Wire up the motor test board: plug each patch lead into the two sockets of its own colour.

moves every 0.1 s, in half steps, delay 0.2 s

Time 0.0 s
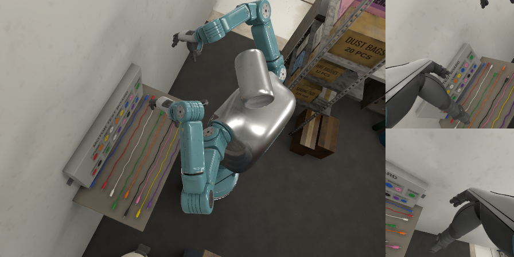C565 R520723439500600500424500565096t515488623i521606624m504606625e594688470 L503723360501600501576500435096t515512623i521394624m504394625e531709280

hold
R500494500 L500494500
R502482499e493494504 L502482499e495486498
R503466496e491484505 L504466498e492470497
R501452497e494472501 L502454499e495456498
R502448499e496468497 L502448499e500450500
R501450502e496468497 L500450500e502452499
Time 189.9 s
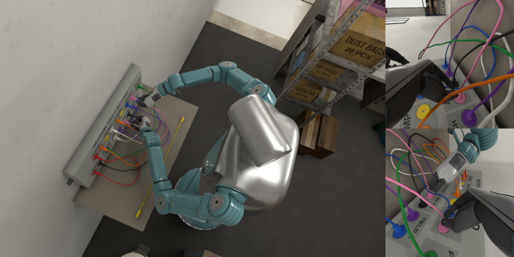C565 R476788411433563539449499414007t515531624i516563626m506544572e583764444 L468807385425563519477501403007t515469624i516438625m507457573e515783285

R551480498497532499500 L508406451501468497500t500501500e495496503
R556484504497530499500 L506418438501468497500i500499500e487492493
R558490508497530499500 L500436423501466497500e500502487
R556498511497530499500 L492462407501466497500e510512472
R554500512497530499500 L489482397501468497500e515514456
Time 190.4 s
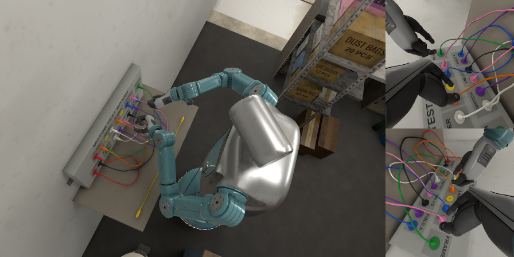C565 R491783411446565554427498431012t515528624i515565625m506544574e590770442 L470785369424565498505503400010t515471624i515435625m507457574e516784283

R553504511497532499500 L487496394499470498500
R550510510499532498500 L486500395499470498500
R547518507499530498500t500501500 L486502395501470497500
R543526505497530499500 L486500395501472497500
R537534501497530499500 L486500395501472497500
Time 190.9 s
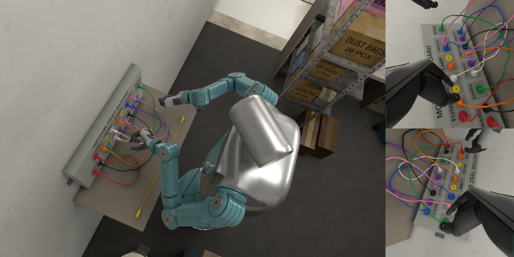C565 R504784414462566565412497452012t515528624i515565625m506544574e597775438 L467783344428566480530504405010t515471624i515435625m507457574e521787269

R532540497499530498500 L485500393501470497500
R529546494499530498500 L483500394501470497500
R526552493497532499500 L486502395499470498500
R525554491496530497500 L492514398499468498500
R523556492496530497500 L497530404501466497500
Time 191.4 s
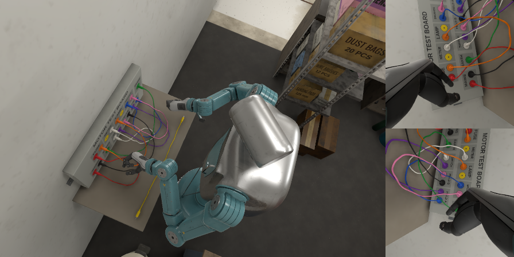C565 R515796414484568571402496481011t515529624i515565625m506544574e600784428 L463783312438568461556504417010t515471624i515435625m507457574e526786253

R523556492497530499500e505524461 L510556420501468497500
R523556492497530499500e505520461 L521578437501468497500
R523554492499530498500e505520461 L527590452501470497500
R525556491497530499500 L531592461501470497500
R523556492497530499500 L532596463501470497500
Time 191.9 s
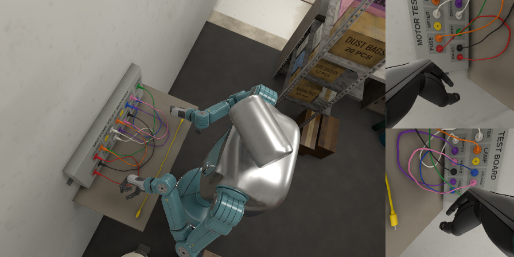C565 R522811412505570571400498509011t515529624i515565625m506544574e602790417 L467799292454570446578503437010t515471624i515435625m507457574e540788243

R524552494497528499500 L531594464501472497500e553506497
R520544494497524499500 L529586465501476497500e542504498
R516538496497522499500 L524574469501478497500e535504502
R510528497499516498500 L517554477501482497500
R508518498500510500500 L510536485500488500500
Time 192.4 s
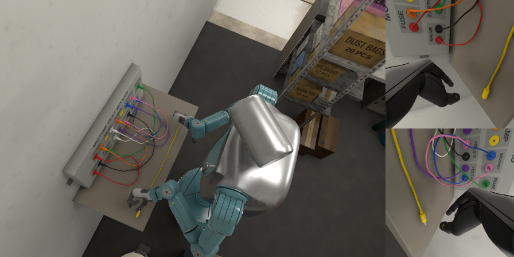C565 R529824410522572566405499533011t515529624i515565625m506544574e603794408 L476822282470572437591502458010t515471624i515435625m507457574e554790242

R504510498 L507518492
hold
R500500500
hold
hold
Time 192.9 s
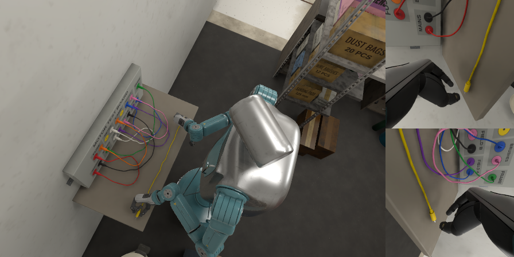C565 R530827410525572565407499537011t515529624i515565625m506544574e603794406 L477827280473572436593502463010t515471624i515435625m507457574e556790243

hold
R501514502504500498500 L501514502496500500500
R499528503509500495500 L502528504492500502500
R498536501512500494500 L503536505488500504500
R499538498513500495500 L502538504487500505500
R499532498512500496500 L501534502488500504500
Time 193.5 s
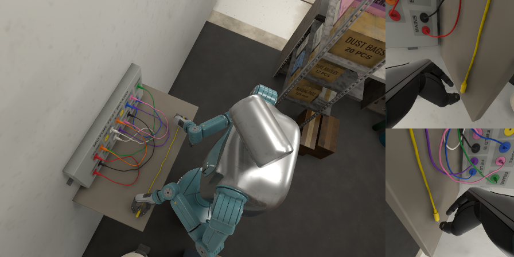C565 R530832410527566570407499537011t515529624i515565625m506544574e602794405 L478833280472567431593501463010t515471624i515435625m507457574e556791245

R499524498509500495500 L501524502490500503500
R499512498 L501512502
R500504500
hold
hold
